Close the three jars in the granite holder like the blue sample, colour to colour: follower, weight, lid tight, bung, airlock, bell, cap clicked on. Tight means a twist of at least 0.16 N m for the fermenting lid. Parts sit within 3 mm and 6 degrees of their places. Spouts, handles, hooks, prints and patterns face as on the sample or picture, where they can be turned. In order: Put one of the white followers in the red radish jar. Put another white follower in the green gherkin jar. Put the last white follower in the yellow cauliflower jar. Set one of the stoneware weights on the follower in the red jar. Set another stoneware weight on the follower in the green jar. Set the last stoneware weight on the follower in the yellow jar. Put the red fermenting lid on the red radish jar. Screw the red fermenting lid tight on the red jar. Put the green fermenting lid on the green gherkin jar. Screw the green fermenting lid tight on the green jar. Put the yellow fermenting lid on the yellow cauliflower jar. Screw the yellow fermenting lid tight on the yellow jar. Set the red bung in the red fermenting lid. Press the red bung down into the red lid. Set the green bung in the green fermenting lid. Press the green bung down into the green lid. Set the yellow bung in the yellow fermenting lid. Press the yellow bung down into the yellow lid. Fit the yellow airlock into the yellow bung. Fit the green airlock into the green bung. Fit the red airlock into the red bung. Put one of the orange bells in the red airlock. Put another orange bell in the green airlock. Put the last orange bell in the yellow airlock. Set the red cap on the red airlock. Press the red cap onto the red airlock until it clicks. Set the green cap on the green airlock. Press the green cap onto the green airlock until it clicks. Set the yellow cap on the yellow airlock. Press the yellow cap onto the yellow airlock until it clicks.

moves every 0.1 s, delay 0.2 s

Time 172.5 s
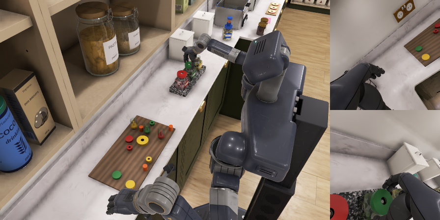C543 R537728603500600500459500591061t515509624i524586626m506585625r490540566l479540559e618690544 L474696347500600500590500456096t515512623i521394624m504394625r487393622l472396602e537705310

R501499499t500499500i500496500m500495500
Ri500495500m501500500
R501499499500506500500t500502500i500499500m500499500
R501499499500513500500t500508500i500498500m500497500r500500498l500500499
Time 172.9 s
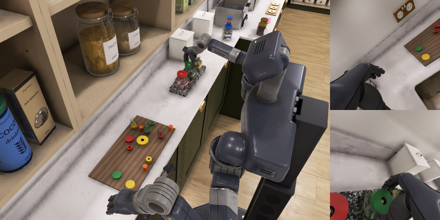C543 R537728603500600500458500591056t515510624i524582626m506581625r490540566l479539559e618690544 L474696347500600500590500456096t515512623i521394624m504394625r487393622l472396602e537705310

R501499499500521500500t501512499i499496499m500495499r500500497l500500497
R501499499500527500500t501512499i499495499m500494499r500500497l501500497e484493505
R501499499500525500500t502512499i499494499m500492498r500500497
R502499500500520500500t504511499m499490498r500500497l501501498
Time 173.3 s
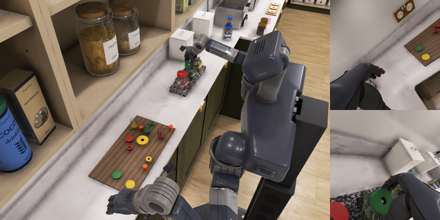C543 R537728602500600500481500598053t513513624i524581625m507582626r490540564l479540557e613688545 L474696347500600500590500456096t515512623i521394624m504394625r487393622l472396602e537705310

R502499500500512500500t507510499r500500497l500500498
Rt509511500i498494500m499492499r500500497l500500498
Rr500500497l500500498
hold
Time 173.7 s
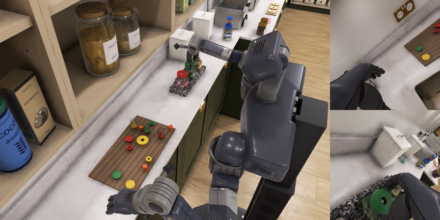C543 R537728603500600500505500600053t511513624i524580625m507581625r490540561l479540555e609688546 L474696347500600500590500456096t515512623i521394624m504394625r487393622l472396602e537705310

Rt507510500i499495500m499494499l500500498
Rt503504500i500498500m500498500l501500500
Rt500499500i500501500m500501500r500500501l500500501
Rt500498500i500502500m500502500
Rt500497500i500503500m500503500
Rt500496500i500504500m500504500
